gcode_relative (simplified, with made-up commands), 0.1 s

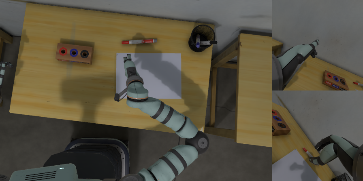R 579 -204 147, 30 6 -95, 93 19 30, 31, tips 13 17 104, 18 61 105, 3 61 105. L 530 226 212, 47 -80 -36, -88 -47 -8, 0, tips 54 -80 67, 19 -68 88, 4 -71 93. Base. Camera 362 -246 1398, 9 1 -100, 3 -100 0

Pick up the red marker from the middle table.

T1 G91 G1 X20.5 Y3.3 Z-14.1 A-0.5 B2.3 C-1.1 S31.6
